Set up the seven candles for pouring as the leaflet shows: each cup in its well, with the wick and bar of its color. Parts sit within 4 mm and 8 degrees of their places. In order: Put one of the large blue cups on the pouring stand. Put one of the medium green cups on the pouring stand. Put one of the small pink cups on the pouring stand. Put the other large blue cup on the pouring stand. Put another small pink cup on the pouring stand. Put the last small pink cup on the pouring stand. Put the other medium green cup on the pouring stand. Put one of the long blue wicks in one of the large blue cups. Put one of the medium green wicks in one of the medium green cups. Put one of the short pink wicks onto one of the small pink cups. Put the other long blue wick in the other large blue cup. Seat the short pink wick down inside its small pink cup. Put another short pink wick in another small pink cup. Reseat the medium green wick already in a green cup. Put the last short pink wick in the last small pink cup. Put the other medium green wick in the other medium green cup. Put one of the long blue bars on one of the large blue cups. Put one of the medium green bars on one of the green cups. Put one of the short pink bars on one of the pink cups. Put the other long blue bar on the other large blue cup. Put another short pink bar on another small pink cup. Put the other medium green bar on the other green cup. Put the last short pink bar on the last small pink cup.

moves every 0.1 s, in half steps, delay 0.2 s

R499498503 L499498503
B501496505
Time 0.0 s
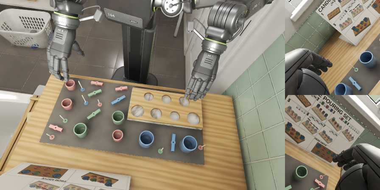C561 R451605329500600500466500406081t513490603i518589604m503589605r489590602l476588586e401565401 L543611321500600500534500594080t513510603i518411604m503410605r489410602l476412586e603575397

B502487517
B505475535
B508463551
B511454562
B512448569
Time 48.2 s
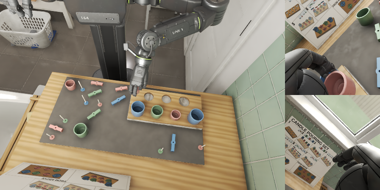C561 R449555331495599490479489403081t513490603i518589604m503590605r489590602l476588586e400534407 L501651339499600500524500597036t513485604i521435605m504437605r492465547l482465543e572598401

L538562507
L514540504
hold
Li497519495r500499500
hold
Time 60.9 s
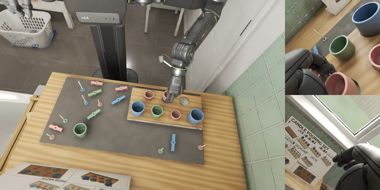C561 R449555331495599490479489403081t513490603i518589604m503590605r489590602l476588586e400534407 L536663338500600500515500599036t513487605i519438605m505439605r491464547l482465542e580604423

L498506501
L498514501
L496522501
L496524501
L496522501
L498518501t501467489
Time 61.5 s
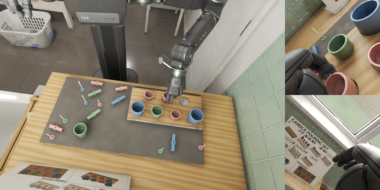C561 R449555331495599490479489403081t513490603i518589604m503590605r489590602l476588586e400534407 L536665338500600500515500599036t513487605i519438605m505439605r491464547l482465542e580604423

hold
hold
hold
hold
L499500503t503475494i499514497m500512496
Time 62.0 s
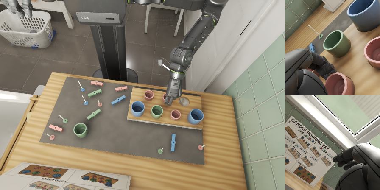C561 R449555331495599490479489403081t513490603i518589604m503590605r489590602l476588586e400534407 L536669338500600500515500599036t511487604i519438605m505439605r491464547l482465542e580604421

Lt501491499i500505499m500504499
Lt500501500i500499500m500499500
Lt500501500i499498500m500499500
L497496503t500501500i499498500m500498500
L496492501t500501500i500498500m500498500
L494470500t500505500i500495500m500495500r500501501l500501501
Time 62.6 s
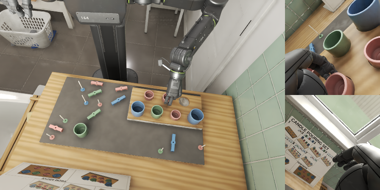C561 R449555331495599490479489403081t513490603i518589604m503590605r489590602l476588586e400534407 L536669338500600500515500599040t511489604i520436605m505437605r491464547l482465542e580604422

L489446497t501508500i500490500m500490500l501502502
L464426486t502510500i500487500m500487500r500502505l500501503
L435416474i500492500m501491500r500501503l501502504
L405428463t501503500r500501506l500501505
L385444454500502500500
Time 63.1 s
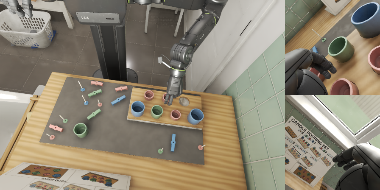C561 R449555331495599490479489403081t513490603i518589604m503590605r489590602l476588586e400534407 L535662337500600500514500599058t511497605i519426606m505427606r491465549l482466544e580603421

L373466449500504500500m500499500r500500504
L368480447l501500501
L366488445500504500500l501500501
L364494446500504500500
L364494446498504501500e407478391
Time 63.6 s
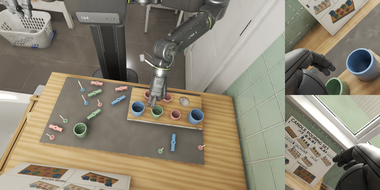C561 R449555331495599490479489403081t513490603i518589604m503590605r489590602l476588586e400534407 L514652328500600500516500599065t512500605i519422606m505422605r491466555l482467549e572595402

L364498446498506501500e399482397
L364496446e393488405
L364498446498506501500e387494414
L364498446e384498423
L366498445498504501500
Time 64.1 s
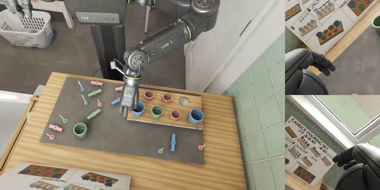C561 R449555331495599490479489403081t513490603i518589604m503590605r489590602l476588586e400534407 L487651317500600501519499598065t512500605i519422606m505422605r491466556l482467550e554591380

L366502445498504501500
L368508447
L373524447e371530454
L383540453496502501500e378540465
L414556466496502501500e404544475
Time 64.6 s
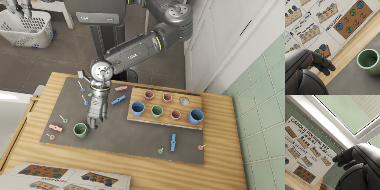C561 R449555331495599490479489403081t513490603i518589604m503590605r489590602l476588586e400534407 L461652306500600501522499598065t512500605i519422606m505422605r491466556l482467550e530592366

L448564481e439546485
L479550492e469530493
Le486520496
hold
hold
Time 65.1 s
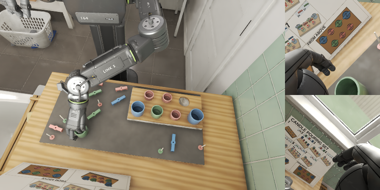C561 R449555331495599490479489403081t513490603i518589604m503590605r489590602l476588586e400534407 L444661299500600501523499597065t512500605i519422606m505422605r491466556l482467550e512599362

L501500502
hold
L501508502
L501522502
L501534502
L501538502
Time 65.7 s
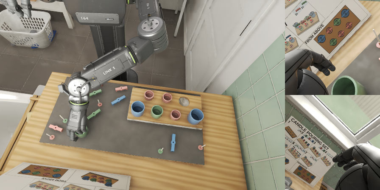C561 R449555331495599490479489403081t513490603i518589604m503590605r489590602l476588586e400534407 L444663299500600500523500597065t512500605i519422606m505422605r491466556l482467550e512600361

L501532502
hold
hold
hold
hold
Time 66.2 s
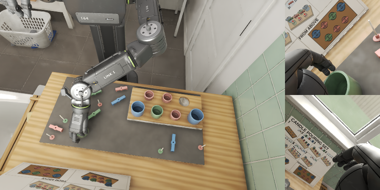C561 R449555331495599490479489403081t513490603i518589604m503590605r489590602l476588586e400534407 L444670299500600500523500597065t512500605i519422606m505422605r491466556l482467550e511604361

hold
hold
hold
L503500503
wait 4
Lt500495500i500504500m500505500
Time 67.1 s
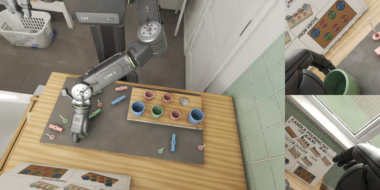C561 R449555331495599490479489403081t513490603i518589604m503590605r489590602l476588586e400534407 L445670299500600500523500597065t512500605i519422606m505422605r491466556l482467550e512604361

hold
Lm500505500
Lt500496500i500504500m500505500
Lt500496500m500505500
Lt500496500i500504500m500505500
Lt500496500i500504500m500505500
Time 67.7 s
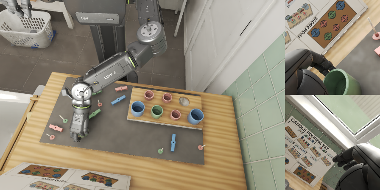C561 R449555331495599490479489403081t513490603i518589604m503590605r489590602l476588586e400534407 L445670299500600500523500597053t513494605i519428606m505429605r491466556l482467550e512604361

Lt500496500i501504500m500505500
Lt500501500i501504500m500501500
Lt500494500i500502500m500503499
Lt501481497i499507499m500509497r500500498l500499498
Lt503468493i498513498m500514496l500500498
Lt503466491i498515497m500516495r500500497
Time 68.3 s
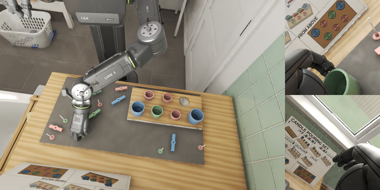C561 R449555331495599490479489403081t513490603i518589604m503590605r489590602l476588586e400534407 L445670299500600500523500597046t512492605i520432606m505433606r491466556l482467550e512604361

Lt503466491i499518497m499518495l501500498
Lr500500498
Lt503466490r500500498l501499498
L501484504m500517495r500500498l500500498
L503458503
L519430509r500500498l500500498e525456505
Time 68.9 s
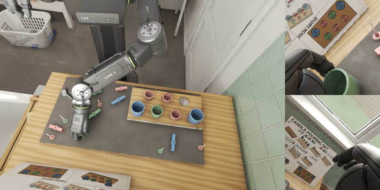C561 R449555331495599490479489403081t513490603i518589604m503590605r489590602l476588586e400534407 L445670299500600500523500597042t513489605i520433605m504435605r491466552l483467546e512604361

L545410517
L575410527500498500500
L602422537r500499498l500499499
L620442542502496499500e616458542
L631462545502494499500e620470551
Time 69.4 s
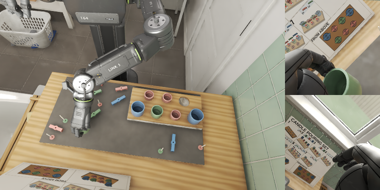C561 R449555331495599490479489403081t513490603i518589604m503590605r489590602l476588586e400534407 L450658301500600499522501597042t513489605i521433606m505435605r492466549l482467544e519597363

L636474548502494499500e618480557
L638482547502492499500e616490564
L639484549e612494572
L639488549502492499500e608500579
L639488549502492499500e602506586
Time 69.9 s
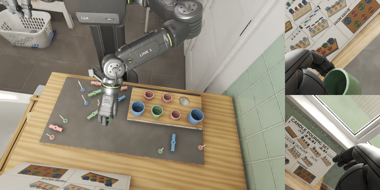C561 R449555331495599490479489403081t513490603i518589604m503590605r489590602l476588586e400534407 L475650309500600499519501598042t513489605i521433606m505435605r492465548l482466543e542590373

L637488550502492499500e596510592
L636488548502492499500e589512598
L636488548502492499500e582516602
L636488548502492499500e575522607
L636488548502492499500e564524606
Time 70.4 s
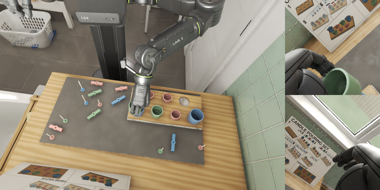C561 R449555331495599490479489403081t513490603i518589604m503590605r489590602l476588586e400534407 L502648318500600499514501599042t513489605i521433606m505435605r492465548l482466543e563591390

L636488548
L636490548502494499500
L636496548499494498500
L636506548499494498500
L629528546499494498500
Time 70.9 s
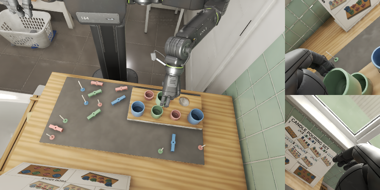C561 R449555331495599490479489403081t513490603i518589604m503590605r489590602l476588586e400534407 L530645327499600500509500600042t513489605i521433606m505435605r492465548l482466543e576596411

L616556542i497518496m500517495r500499499l500499499
L587576531502496499500
L553582521
L524568511
L508542506
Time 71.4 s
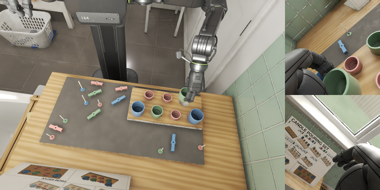C561 R449555331495599490479489403081t513490603i518589604m503590605r489590602l476588586e400534407 L554652335500600500506500600042t513489605i520433605m505435605r492465547l482465542e581605429

hold
hold
hold
hold
hold
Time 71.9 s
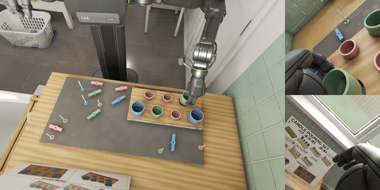C561 R449555331495599490479489403081t513490603i518589604m503590605r489590602l476588586e400534407 L558661336500600500505500600042t513489605i519433605m505435605r492464547l482465542e581606430

hold
L494496502
hold
L494496502
Lt502466490r500499500
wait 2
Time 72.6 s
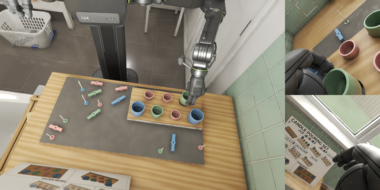C561 R449555331495599490479489403081t513490603i518589604m503590605r489590602l476588586e400534407 L557661336500600500505500600042t513489605i519433605m505435605r492464547l482465542e581606430

L498506501
L498514501
L498522501
L499524503
L499522503
L499518503
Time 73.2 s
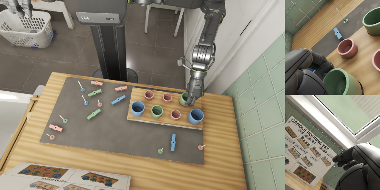C561 R449555331495599490479489403081t513490603i518589604m503590605r489590602l476588586e400534407 L557663335500600500505500600042t513489605i519433605m505435605r492464547l482465542e581606429

hold
hold
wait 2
L496500501t500482497i499509499m501509498
Lt500501500i500501500m500501500
Li500499500m500499500
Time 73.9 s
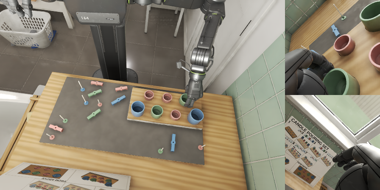C561 R449555331495599490479489403081t513490603i518589604m503590605r489590602l476588586e400534407 L557667336500600500505500600042t513489605i519433605m505435605r492464547l482465542e581606429

Lt500501500i500498500m500498500
L499498503t500501500i500498500m500498500
L499492503t500502500i500497500m500497500
L499468503t501507500i500492500m500492500r500502502l501502502
L499444503i500491500m500491500r500501503l500502504
L499424503t500504500i500495500r500502506l500501503
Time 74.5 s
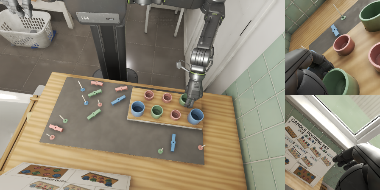C561 R449555331495599490479489403081t513490603i518589604m503590605r489590602l476588586e400534407 L557667335500600500505500600049t512493605i520430605m505432605r492464547l482465542e581606429

L498420501i500499500r500500504l500501505
L498440501r500500502
Lr500500502
L499486503t500499500
Ll500500501
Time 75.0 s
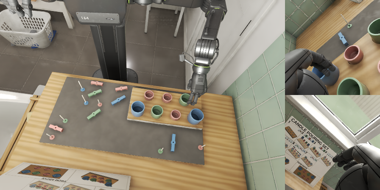C561 R449555331495599490479489403081t513490603i518589604m503590605r489590602l476588586e400534407 L557654335500600500505500600063t513499605i520423606m505423605r492465553l482467548e581606430

Lr500500501
Lr500500501
Lm500501500
Lt500503500i499497500m500511497
Lt500507500i496492500m499530485
Lt500511499i494490499m500535469
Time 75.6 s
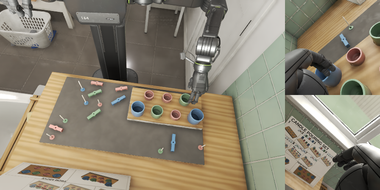C561 R449555331495599490479489403081t513490603i518589604m503590605r489590602l476588586e400534407 L557653336500600500505500600062t513498605i520423606m505424605r492466555l482467550e581605430

Lt500509499i494492498m501526462
hold
Lt500502499
Lm500501496
hold
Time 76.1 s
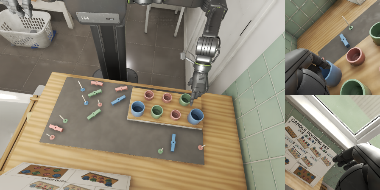C561 R449555331495599490479489403081t513490603i518589604m503590605r489590602l476588586e400534407 L557653336500600500505500600060t513510604i513411604m505463565r492466555l482467550e581605430

L482498502t500491501i500505501
L456496501498502501500t500485502i500511502
L422494499498504501500t500484501i500511501
L389492499497506499500t500487500i500512500e493480458
L366490500497508499500t500489500i500511500e488474441
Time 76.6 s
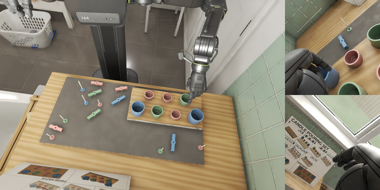C561 R449555331495599490479489403081t513490603i518589604m503590605r489590602l476588586e400534407 L554653335500600500506500600046t513500605i512419605m505463562r492466555l482467550e581605430

L355490499498508501500t500487500i500512500e484464429
L351490500498510501500t500488500i500512500
L351490500498510501500t500491500i500512500
L351490500498512501500t500501500i500503500
L351490500496512501500t500493498i501509498m500500499r500500499l501500499
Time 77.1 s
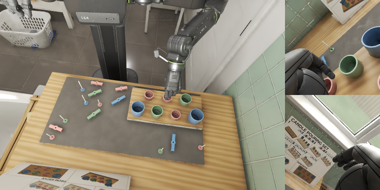C561 R449555331495599490479489403081t513490603i518589604m503590605r489590602l476588586e400534407 L528651335500600499511501599018t513481605i512437605m505463562r492466555l482467550e579600418

L349490501496512501500t500497500i500505500m500500501r500501501l501500500
L349490501497512503500t500495499i500506499m499500500r500501500e433470393
L349490501497512503500t501489497i502511497m500500498r500500498l500499499e421468393
L349490501497512503500t500501500i500501500m500499500r499500500l500500501e411468396
L349490501496512501500t500496499i500505499m500500499r499500500l500500499
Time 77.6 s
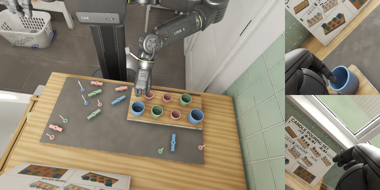C561 R449555331495599490479489403081t513490603i518589604m503590605r489590602l476588586e400534407 L499650334500600497519503598007t513475604i513447605m505464562r492467555l482467550e570594398

L351490500496512501500t499505502i498494502m500500502r500500502l500500501
L351492500496512501500m500500501
L349494501496512501500e378490418
L351500500i500498500e377492427
L351508500499508503500i500499500e371500435
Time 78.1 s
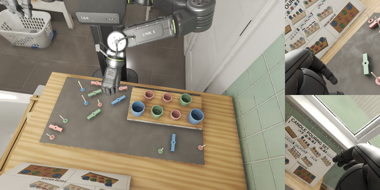C561 R449555331495599490479489403081t513490603i518589604m503590605r489590602l476588586e400534407 L470648334499600495526505596007t512475604i513447605m505463562r492466556l482467550e551589378

L372522500499506503500e383514448
L408540501
L448544501
L477534501498502501500
hold
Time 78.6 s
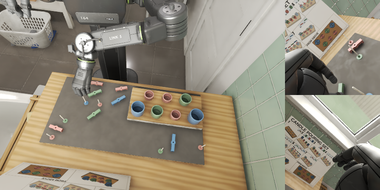C561 R449555331495599490479489403081t513490603i518589604m503590605r489590602l476588586e400534407 L445652333499600495531506595009t512476605i513446605m505463562r492466556l482467550e527589366

hold
hold
hold
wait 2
L503500503
hold
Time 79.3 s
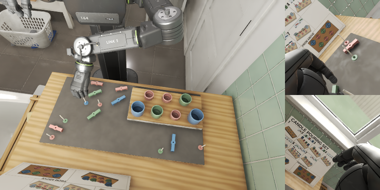C561 R449555331495599490479489403081t513490603i518589604m503590605r489590602l476588586e400534407 L443655333498600494531506595009t512476605i513446605m505463562r492466556l482467550e524592365

hold
hold
hold
L498512501
L498524501
L498532501
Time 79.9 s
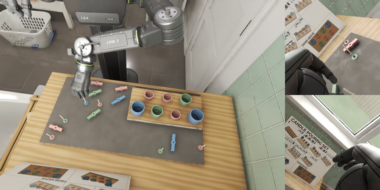C561 R449555331495599490479489403081t513490603i518589604m503590605r489590602l476588586e400534407 L443655333498600494531507595009t512476605i513446605m505463562r492466556l482467550e525593365

L498532501
L499522503
hold
hold
hold
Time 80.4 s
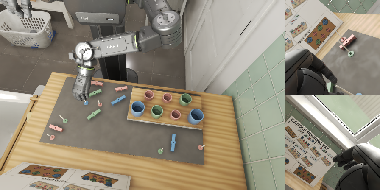C561 R449555331495599490479489403081t513490603i518589604m503590605r489590602l476588586e400534407 L443661333498600494531506595009t512476605i513446605m505463562r492466556l482467550e524596364

hold
Lt500495500i500504500
hold
Lt500495500i500505500
Lt500495500i500505500
Lt500495500i500505500
